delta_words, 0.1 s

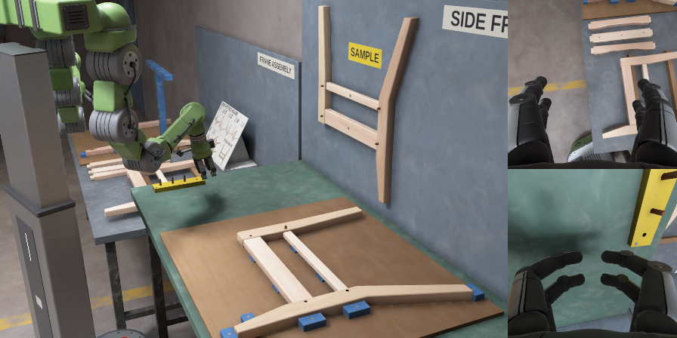R -197 744 1908, 12 97 21, -35 -15 92, 23, tips 18 -20 131, 18 19 130, -18 19 130, -18 -19 131. L -784 583 2338, -12 88 47, 97 0 24, 126, tips 18 74 147, 18 -74 147, -18 -74 147, -18 74 147. Base. Camera 1646, -1 36 93, 100 3 0

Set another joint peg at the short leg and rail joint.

R left 33 up 1 away 43 tipnear 4 tipleft 3t500500500i500500500m500501500r500499500 L right 0 tipaway 0
